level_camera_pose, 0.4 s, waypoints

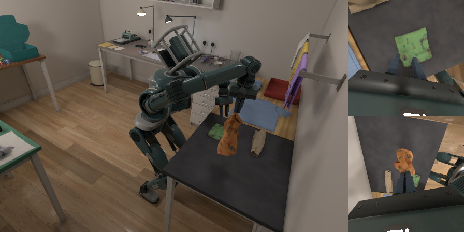R 315 473 764, -1 100 1, -98 -1 18, 3. L 375 719 1089, 14 92 -35, -89 -3 -45, 32. Base. Camera 1592, 4 57 82, 100 -6 0
R579618441499600501402499518003 L594680522514592465411497455032 B500500500

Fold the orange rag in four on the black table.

R579618441499600501402499518005 L597677517510587452402499479036
